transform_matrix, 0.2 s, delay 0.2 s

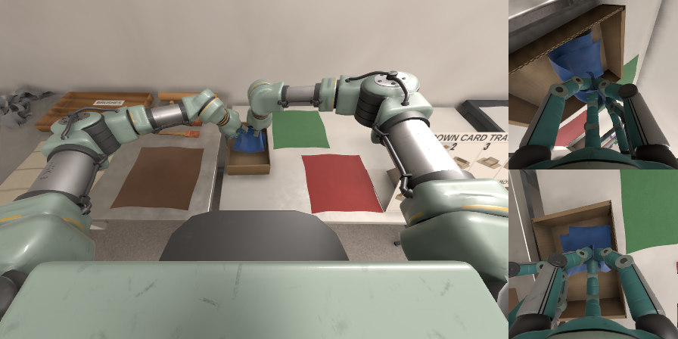R 632 -15 920, 45 4 -89, -56 -76 -32, 2, tips 0 -9 146, 5 5 147, -10 4 145. L 618 57 914, 45 -33 -83, 89 26 38, 3, tips 0 9 147, 9 -5 147, -7 -6 147. Base. Head 0 57. Camera 98 1 1423, 54 0 -84, 0 -100 0
right matrix: 0.692 -0.564 0.450 0.632 -0.647 -0.761 0.041 -0.015 0.319 -0.320 -0.892 0.920; gripper: 0.002; thumb: 0.000 -0.009 0.146; index: 0.005 0.005 0.147; middle: -0.010 0.004 0.145
left matrix: -0.090 0.890 0.448 0.618 0.908 0.258 -0.330 0.057 -0.409 0.377 -0.831 0.914; gripper: 0.003; thumb: 0.000 0.009 0.147; index: 0.009 -0.005 0.147; middle: -0.007 -0.006 0.147
base: 0.000 0.000 0.000
head: -0.001 0.994

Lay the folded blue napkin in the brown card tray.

right matrix: 0.724 -0.556 0.409 0.651 -0.611 -0.792 0.006 -0.017 0.320 -0.254 -0.913 0.898; gripper: 0.000; thumb: 0.000 0.004 0.140; index: -0.011 -0.007 0.135; middle: 0.005 -0.002 0.136
left matrix: -0.095 0.909 0.406 0.638 0.906 0.249 -0.343 0.055 -0.413 0.336 -0.847 0.895; gripper: 0.002; thumb: 0.000 -0.006 0.139; index: -0.009 0.005 0.135; middle: 0.009 0.005 0.135
